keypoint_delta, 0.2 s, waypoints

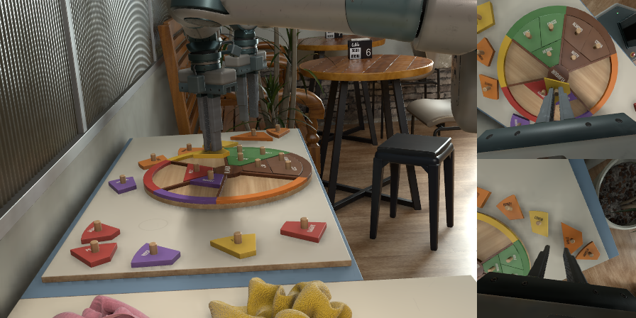R 8 346 1551, 0 100 -1, 59 0 81, 36. L -77 340 1244, 2 100 -1, 78 -2 -63, 11. Base. Camera 1198, -2 29 96, 100 6 0

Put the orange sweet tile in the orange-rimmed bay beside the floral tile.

R508512538500501501500501501 L494505563484501503512500498 B500500500
